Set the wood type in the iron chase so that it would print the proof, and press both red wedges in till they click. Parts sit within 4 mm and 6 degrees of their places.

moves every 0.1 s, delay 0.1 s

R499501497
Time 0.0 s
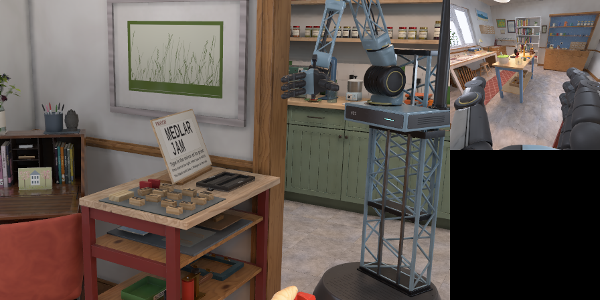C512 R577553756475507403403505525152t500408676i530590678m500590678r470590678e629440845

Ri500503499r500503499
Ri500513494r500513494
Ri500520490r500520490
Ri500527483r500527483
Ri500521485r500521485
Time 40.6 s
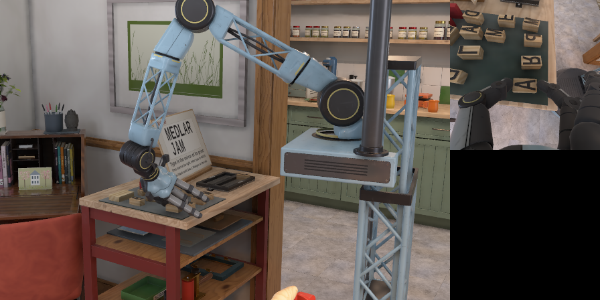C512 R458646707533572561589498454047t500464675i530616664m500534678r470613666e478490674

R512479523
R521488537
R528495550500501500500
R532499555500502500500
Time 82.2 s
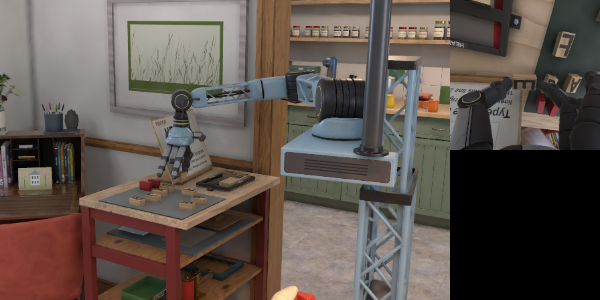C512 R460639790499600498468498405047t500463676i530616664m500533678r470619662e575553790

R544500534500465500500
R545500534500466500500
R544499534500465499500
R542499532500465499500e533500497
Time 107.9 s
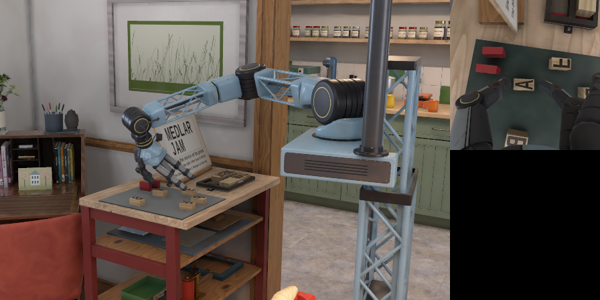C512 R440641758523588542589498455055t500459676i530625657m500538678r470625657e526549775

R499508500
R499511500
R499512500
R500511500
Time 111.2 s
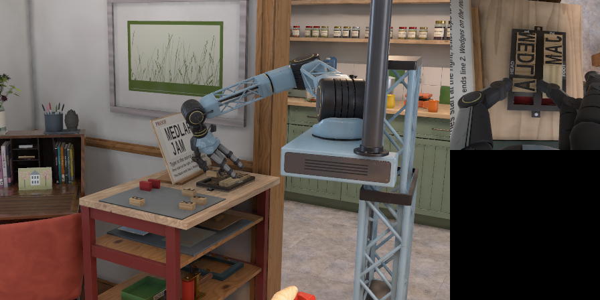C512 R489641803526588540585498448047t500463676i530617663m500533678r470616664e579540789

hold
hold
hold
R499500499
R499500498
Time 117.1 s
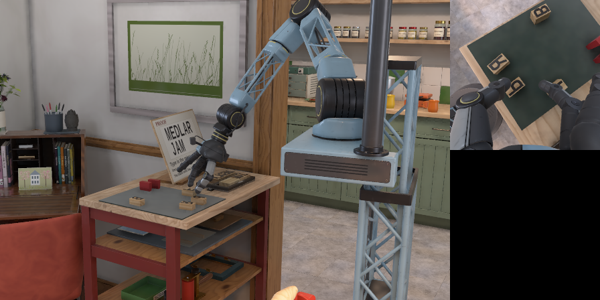C512 R474640741455588483461498592056t500459676i530625657m500539678r470625657e576489772

R497501491500489500500e520529517
R496500489500488500500
R495500485500483500500
R494500480500477500500
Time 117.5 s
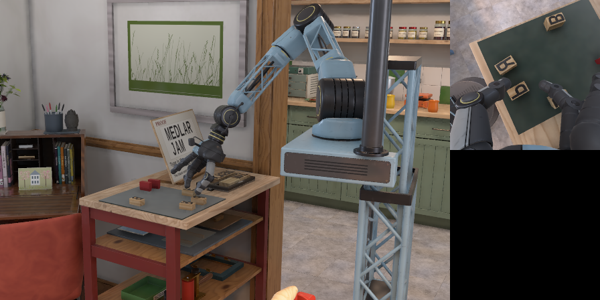C512 R473640737459588476447498585056t500459676i530625657m500539678r470625657e582499777

R493501478499474500500
R491502475499471500500
R490504473500469500500
R492505478500475500500
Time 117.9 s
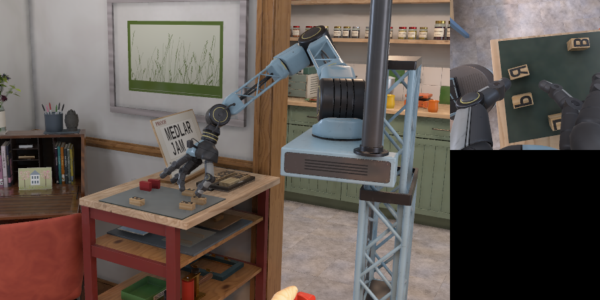C512 R471640728469588463421498562056t500459676i530625657m500539678r470625657e586518785

R496504487500485500500e489526505
R499502495500494500500
hold
R499501499500499500500
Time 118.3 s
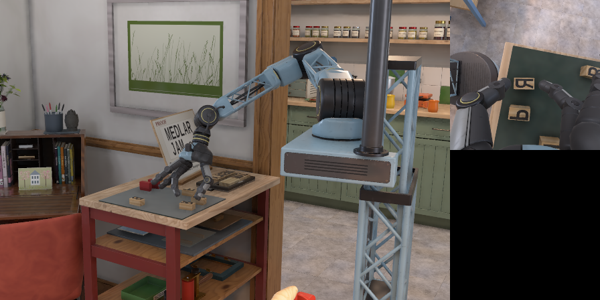C512 R469642722479588457409498540056t500459676i530625657m500539678r470625657e581530788

hold
hold
R500503500
R500507499
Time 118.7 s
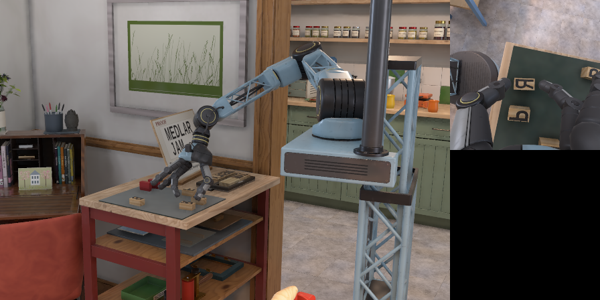C512 R469642722480588457408498539056t500459676i530625657m500539678r470625657e581530788

R500510499500499500500
R501512499
R501511500
R500509500t500502500m500498500
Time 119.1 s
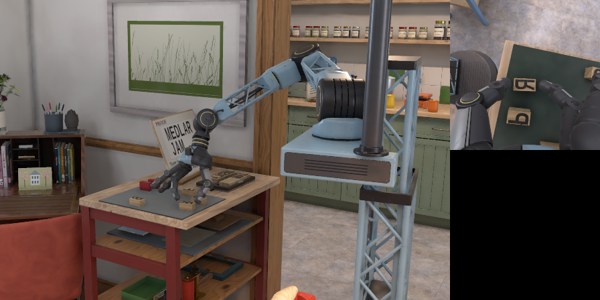C512 R469645721480588457408498539056t500459676i530625657m500539678r470625657e580532788

R500505500t500505500m500495500
R500504500
Rt500505500m500495500
Rt500505500m500495500
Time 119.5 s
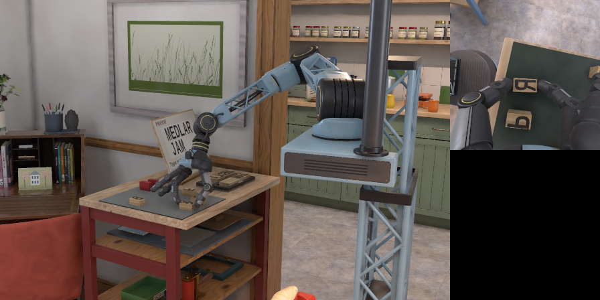C512 R469648721480588456408498539049t500462676i530625657m500535678r470625657e579534788

Rt500501500i500499501m500497500
Ri500496504m500497499r500498502
Rt500501499i500494505r500496503
Rr500496503
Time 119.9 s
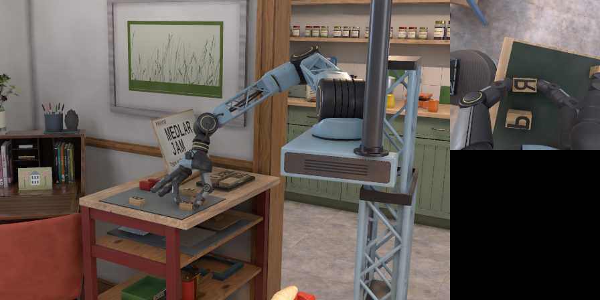C512 R469648721480588457408498539047t500463676i530623659m500534678r470624658e579534788

Rr500497502
Ri500497502m500498500r500495504
hold
R501499500
hold
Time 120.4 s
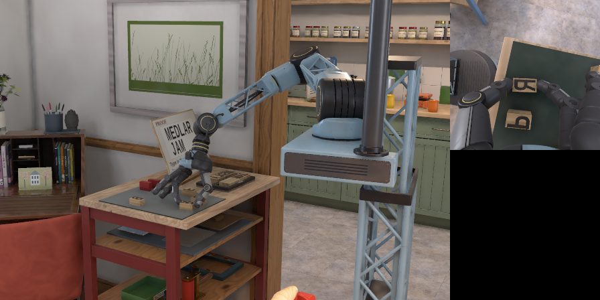C512 R469648721480588457408498539047t500463676i530617663m500534678r470617663e579534788

hold
hold
R500496500
R500490501500501500500
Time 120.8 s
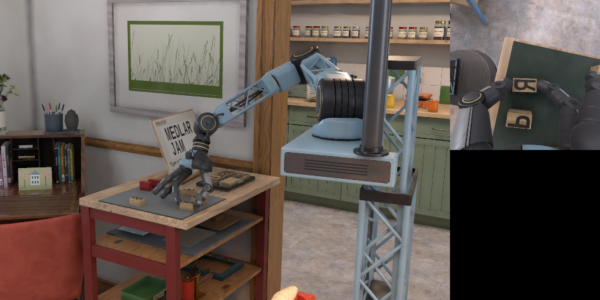C512 R469648721480588457408498539047t500463675i530616663m500534678r470616664e579534788

R501481503500503500500
R502476505500507500500
R504479513500517500500
R506488520499526500500
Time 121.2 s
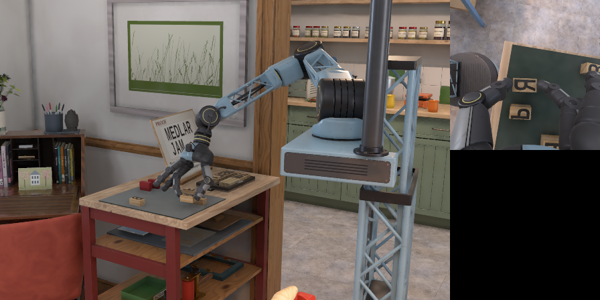C512 R470641723477588458411498545047t500463675i530616663m500534678r470616664e582529788

R508495523499530500500e516460489
R507499522500528500500e504455486
R506500520501526500500e493449483
R505500517500523500500e486453482
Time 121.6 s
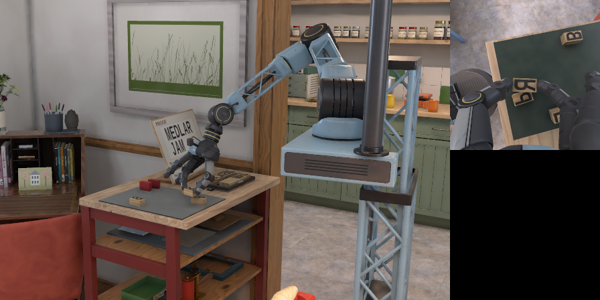C512 R472639732463588470435498576047t500463675i530616663m500534678r470616664e588514784

R504499514500519500500e482457482
R504500512500516500500e484466484
R503500511500515500500e491478489
R504500512500515500500e501491495
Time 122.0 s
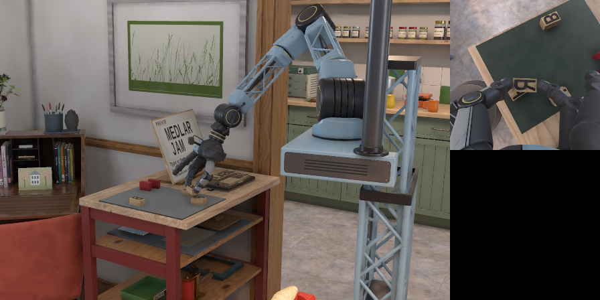C512 R473639738456588480457499590047t500463675i530616663m500534678r470616664e582497777

R503499511500515500500e512507504
R504500513501518500500e527525512
R504500517501523500500e537539517
R505500520500526500500e536543516
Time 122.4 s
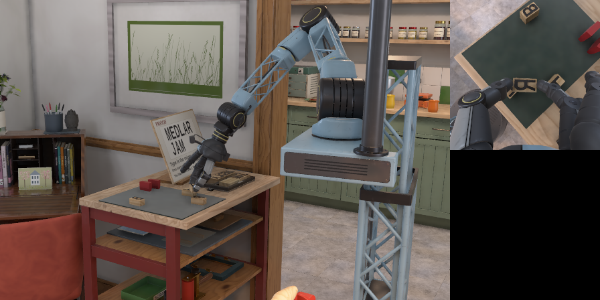C512 R475639743453588492479498598047t500463675i530616663m500534678r470616664e586499778

R505499522500530500500e531543514
R506500525500535500500e524543513
R507501529501539500500e515541512
R507500532501542500500e502535510
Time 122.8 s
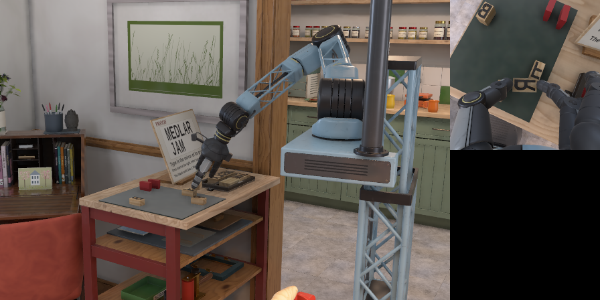C512 R477639754454588512523499597047t500463675i530616663m500534678r470616664e599515783

R506501532501543500500e492529509
R506500532501544500500e484523508
R507501532500544499500e475519506
R506501533501544499500e472515506
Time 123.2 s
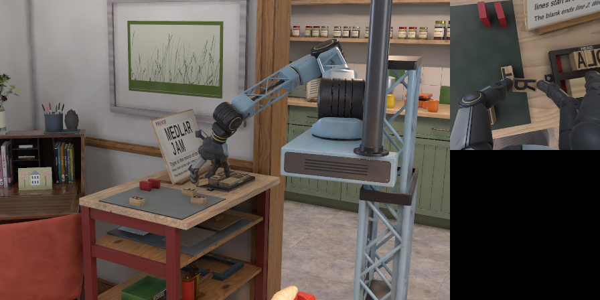C512 R480639767468588536573499568047t500463675i530616663m500534678r470616664e598527787

R505501533501543499500e468513504
R505501534501543499500e468514503
R505500534500544499500e471515503
R506501534500544499500e471514502
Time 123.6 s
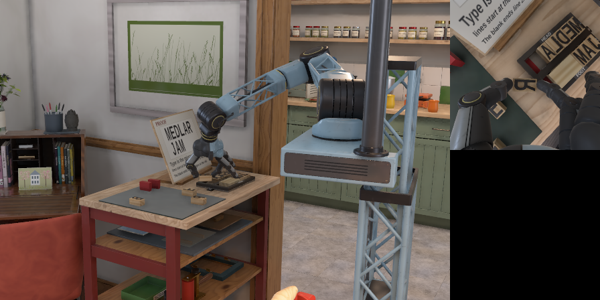C512 R482639782494588547599499515047t500463675i530616663m500534678r470616664e588533788

R506501533500542499500e473514501
R505503531500539498500e476515501
R504504525500531499500e482515501
R503505516501520499500
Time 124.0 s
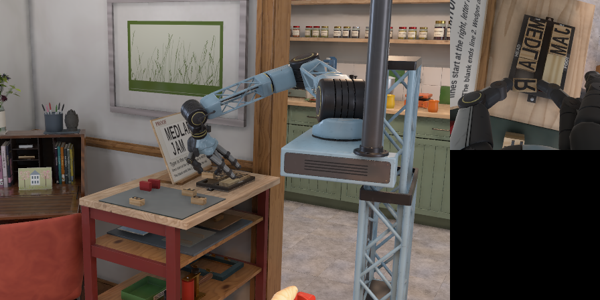C512 R485639795521588542591498459047t500463675i530616663m500534678r470616664e578540789

R502503507501510499500
R500501502
hold
hold
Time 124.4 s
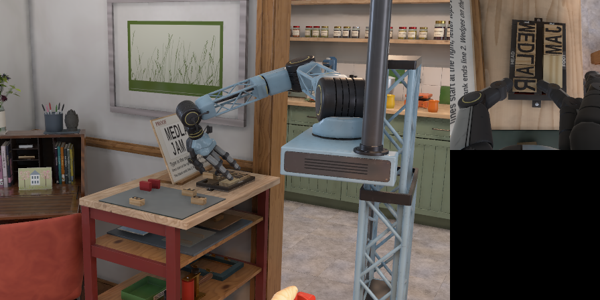C512 R485641798527588539585497447047t500463675i530616663m500534678r470616664e575542789

hold
R501504501499500499500
R503507502498500498500
R502509501498500497500
R500508500
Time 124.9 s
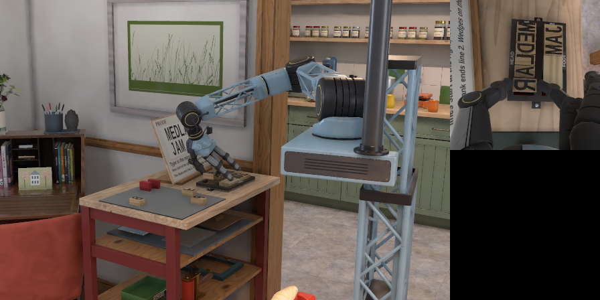C512 R486642798528588538585496447047t500463675i530616663m500534678r470616664e574543789

R499508499
R500506500
R500503501
R499501501
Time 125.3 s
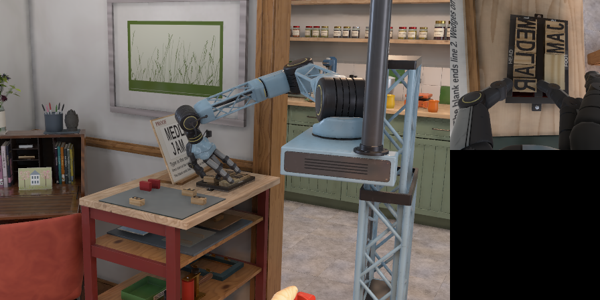C512 R486645798530588538585494447047t500463675i530616663m500534678r470616664e573545789

R499501500
R499502500
R501502501501500501500
R502503502501500502500
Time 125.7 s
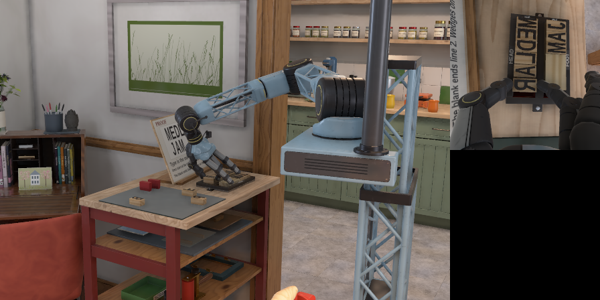C512 R486646798530588538585494447047t500463675i530616663m500534678r470616664e573545789

R503502502501500503500t500502500i500499501m500496499
R503502501501500502500
R502501500501500501500
Rm500497499
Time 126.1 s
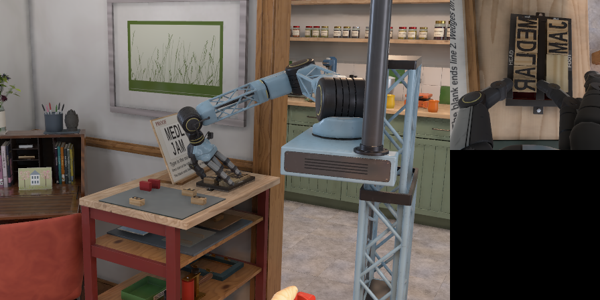C512 R487647799527588539585497447047t500463676i530616664m500534678r470616664e575545789

hold
R500500500500500500500
hold
Rt500501500m500499500
Rt500499500m500499500
Rm500501500
R500500500t500499500
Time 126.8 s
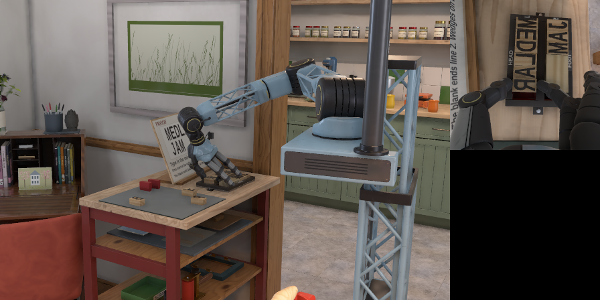C512 R487647799527588540585498447048t500463676i530615664m500534678r470616664e575545789

Rt500499500m500502500
Rt500498500
Rt500499500i500504497m500502500r500504497
Ri500506495r500506495
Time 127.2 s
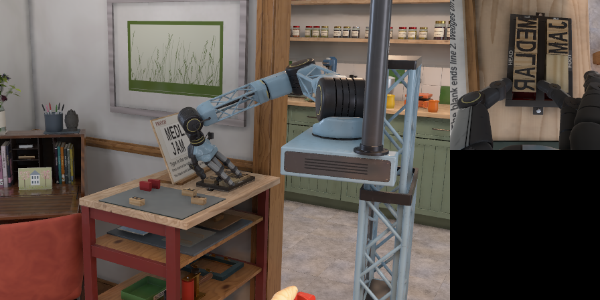C512 R487647799527588540585498447051t500461676i530616664m500535678r470616664e575545789

Ri500507494r500507494
Ri500505496
Ri500504497r500503497
R500499500r500502498
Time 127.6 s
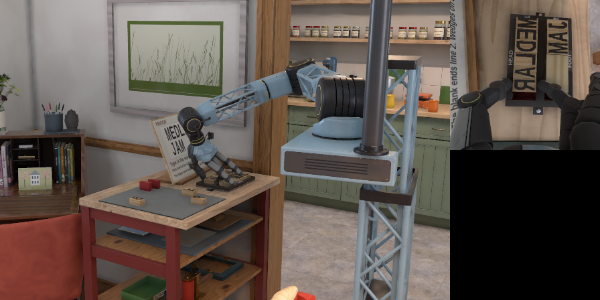C512 R487647799527588540585498447052t500461676i530623658m500536678r470623658e575545789

R500496500
R500491499
R497484496e499493499
R491480491e495493499
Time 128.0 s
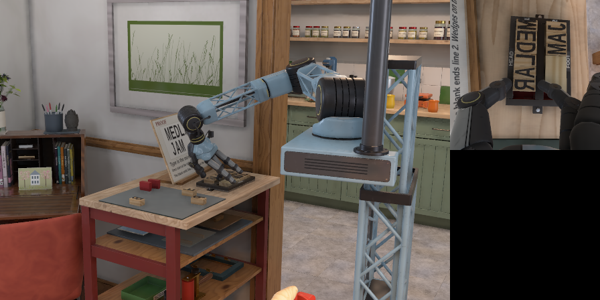C512 R487645799527588540585498447052t500461676i530625657m500537678r470624657e575544789

R476484477e480496498
R462491464e462500496
R450499456500499500500e448507493
R445499459501499500500e441508489
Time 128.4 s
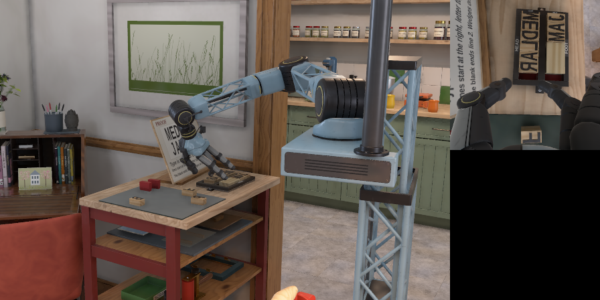C512 R476639788526588539585498447052t500461676i530625657m500537678r470624657e568543788

R443500469e443509487
R443500480501499501500e446509485
R443500495e451508484
R444500506e455508483
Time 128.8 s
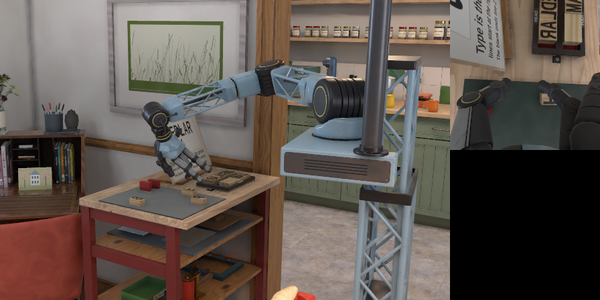C512 R454639777526588541586499448052t500461676i530625657m500537678r470624657e545546783

R448500516500499501500
R455500520
R470499517
R483499511501499502500
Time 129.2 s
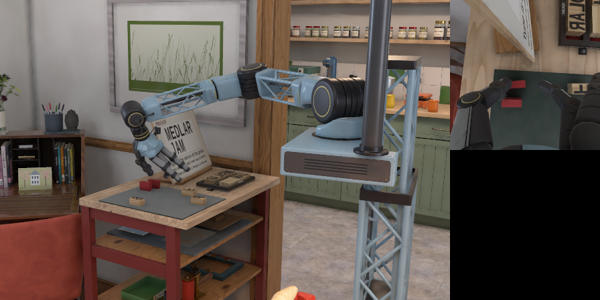C512 R434639782526588540586498449052t500461676i530625657m500537678r470624657e528549775

R494500506
hold
hold
hold
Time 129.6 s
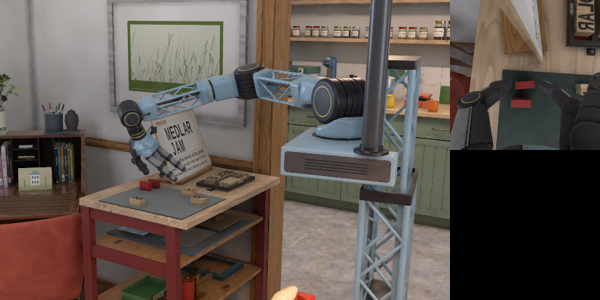C512 R431639784524588541586500449052t500461676i530625657m500537678r470624657e525549774

hold
hold
R500503499500499500500
R500507499
R500511499500499499500
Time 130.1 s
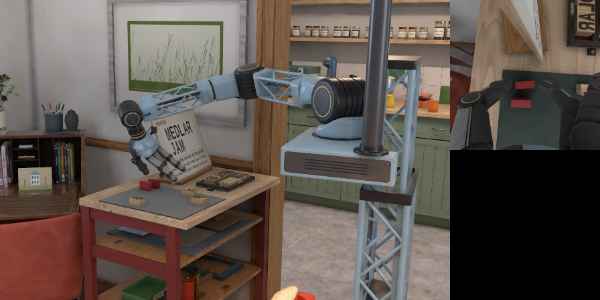C512 R431640784524588541586500450052t500461676i530625657m500537678r470624657e525549774

R500513500
R500512499
R500509499t500502500m500498500
R500505499t500505500m500495500
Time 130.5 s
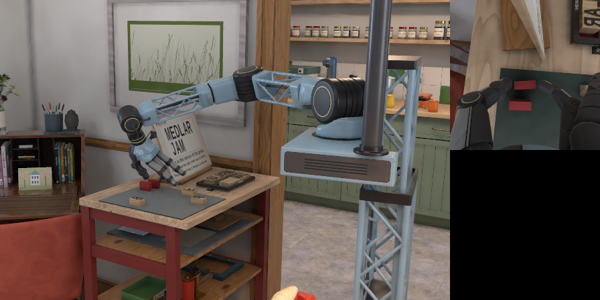C512 R431645784524588541587499450052t500461676i530625657m500537678r470624657e524552774

R500504500
Rt500505500m500495500e502504501
Rt500505500m500495500
Rt500502499i500499501m500497499r500499501
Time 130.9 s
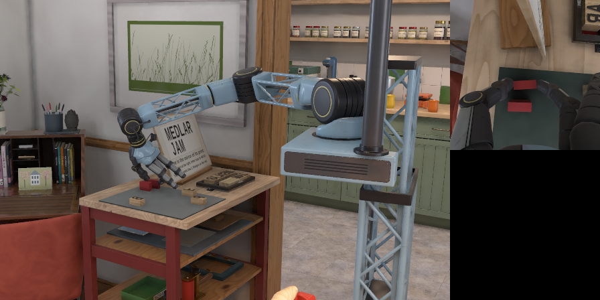C512 R431646784524588542587500450044t500465676i530625657m500532678r470624657e524553773

Ri500497503m500497499r500496503
Ri500496504r500495504
Ri500496504r500495504
Rt500502500i500496503r500497503
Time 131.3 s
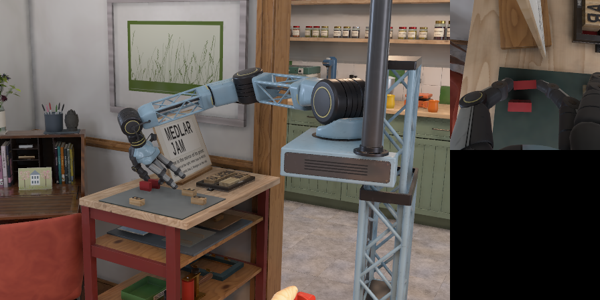C512 R431646784524588541587500450043t500465675i530622659m500532678r470621660e524553774

R500497500t500509498m500487496r500497503
R500493500t500518495i500497502m500472491r500495504
R501486499t500528490i500492506m500460482r500492506
R504479497t500528490m500459482r500492505
